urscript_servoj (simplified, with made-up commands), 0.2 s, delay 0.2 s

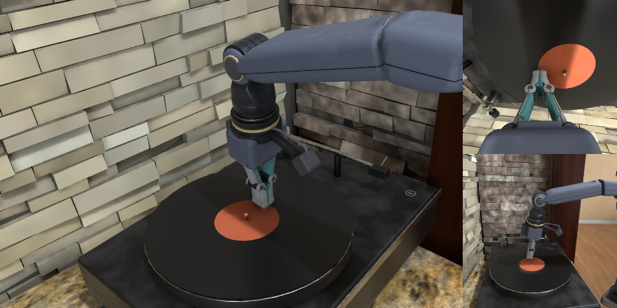R joints -41 11 9 91 -9 70 1, 407 295 160, 17 2 -98, -76 63 -12, 0. Camera -136 204 535, 86 21 -47, 18 -98 -11
servoj([-0.7083, 0.2006, 0.1594, 1.5883, -0.1569, 1.2257, 0.0195])
rq_move(255)

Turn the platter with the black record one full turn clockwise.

servoj([-0.7050, 0.1704, 0.1594, 1.6350, -0.1529, 1.2136, 0.0183])
